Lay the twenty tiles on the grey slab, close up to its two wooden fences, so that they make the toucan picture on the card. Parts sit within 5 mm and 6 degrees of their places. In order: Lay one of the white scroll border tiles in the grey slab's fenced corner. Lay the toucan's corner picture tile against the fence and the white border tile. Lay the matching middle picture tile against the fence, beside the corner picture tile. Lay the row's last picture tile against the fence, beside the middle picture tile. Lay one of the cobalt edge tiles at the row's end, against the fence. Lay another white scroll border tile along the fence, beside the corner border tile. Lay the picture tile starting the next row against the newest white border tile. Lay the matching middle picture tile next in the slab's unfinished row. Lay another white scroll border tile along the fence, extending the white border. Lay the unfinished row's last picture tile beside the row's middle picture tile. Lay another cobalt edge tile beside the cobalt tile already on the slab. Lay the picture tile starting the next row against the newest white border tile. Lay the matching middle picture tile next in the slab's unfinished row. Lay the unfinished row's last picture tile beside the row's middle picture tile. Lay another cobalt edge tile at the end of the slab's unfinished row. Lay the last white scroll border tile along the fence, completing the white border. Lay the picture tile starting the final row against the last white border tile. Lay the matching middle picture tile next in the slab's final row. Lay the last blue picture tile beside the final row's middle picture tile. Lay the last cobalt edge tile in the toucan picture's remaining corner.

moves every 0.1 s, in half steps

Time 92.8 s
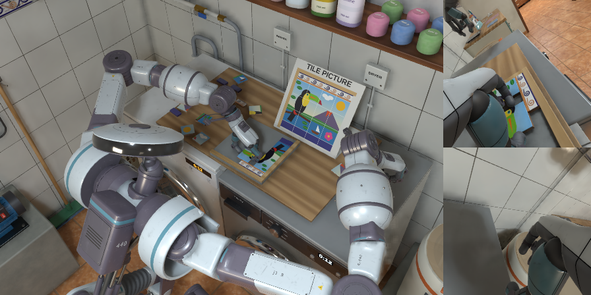C547 R608795472500600500599500512037t523518642i523597643m509554593e559759357 L498821535501600500423501564034t522478637i524405639m508444578e376756601

L503490510493500491500t498502505i498497505m500501502
L505490509486500484500t499502504i499498504m500501507
L505492507483500480500t500501502m500500507
L510492497483500480500t501501501m500500508
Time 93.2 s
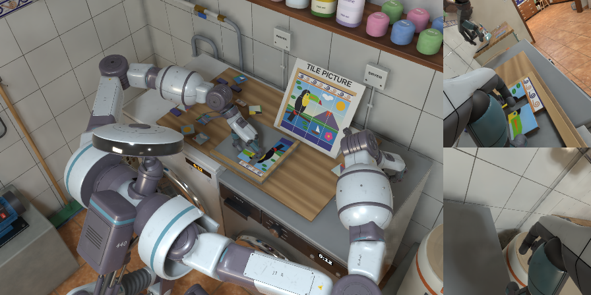C547 R608794472500600500599500512037t523518642i523597643m509554593e559759357 L499819536511599491424514564037t521481642i523403644m508445585e371761601

L518498483490500487500t502501501m500500507e500516500
L527500474495500495500i500499500m500501506
L527500474
L519502481
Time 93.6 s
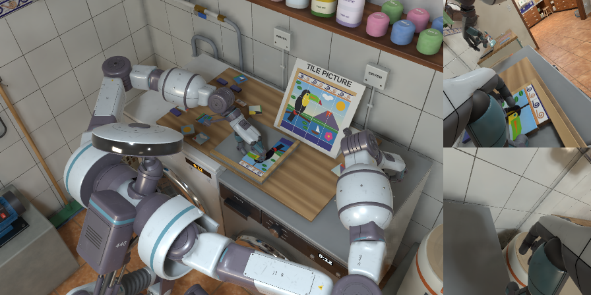C547 R608795472500600500599500512037t523518642i523597643m509554593e558758357 L504819531515598488425519563037t523482643i523402644m508446592e373763602

L514498488
L509500493
L505500495
Lt500497499
hold
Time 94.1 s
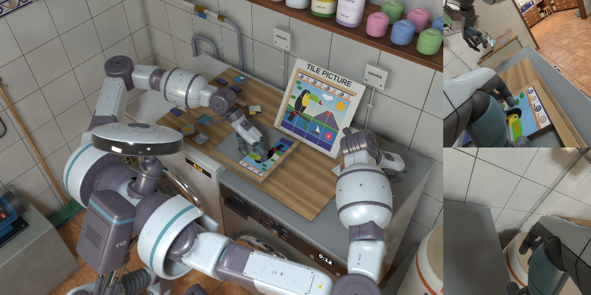C547 R608794472500600500599500512037t523518642i523597643m509554593e558758357 L505818530515598488425519563040t523484643i523402644m508446592e376763601

hold
Lt499496499
L500498500t498499505i499497506
L495496505t498497505
L491484507
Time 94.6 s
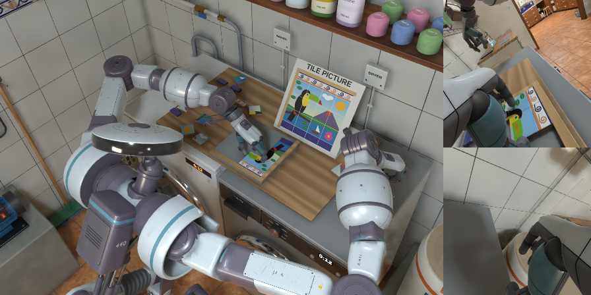C547 R608794472500600500599500512037t523518642i523597643m509554593e558758357 L505818530515598488425519563041t522484647i522399649m508446592e375763601

L489468510t499496501e484482498
L494462525500494500500t499497500
L499472551502488502500t500502500
L506484580503478506500t501505501
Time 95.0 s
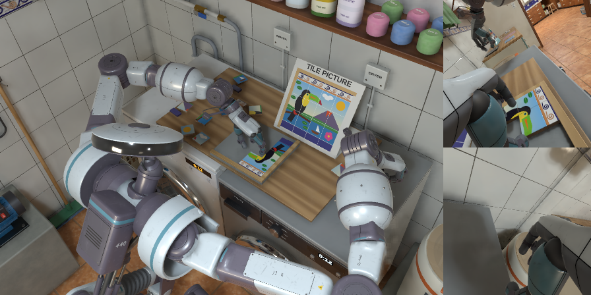C547 R608794472500600500599500512037t523518642i523597643m509554593e558758357 L503812536515598489422519560038t520480648i522399650m508446592e371760601

L512482607503472508500e473480498
L514480621505468507500e479472495
Re500502500 L512482626505466507500e481472495
L512486626505466507500t500501500
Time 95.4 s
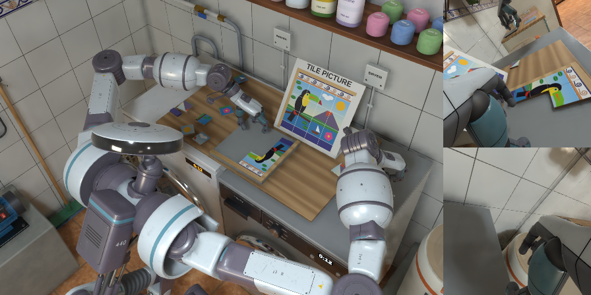C547 R608794472501600500599499512037t523518642i523597643m509554593e558757356 L506808559512599494411514543042t522484649i522399650m508446592e367755601

L511504628503466510500
L517502629505466509500e501486496
L514514627505464509500e510484499
L513518619505466509500e514490500
